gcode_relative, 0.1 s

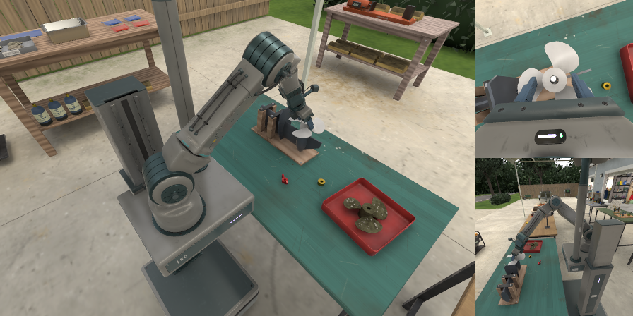R 24 655 947, 13 49 -86, 97 -24 0, 70. Base. Camera 495 -120 1590, -55 45 -71, 64 76 -1

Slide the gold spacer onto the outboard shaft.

G91 G1 X0.4 Y0.1 Z3.3
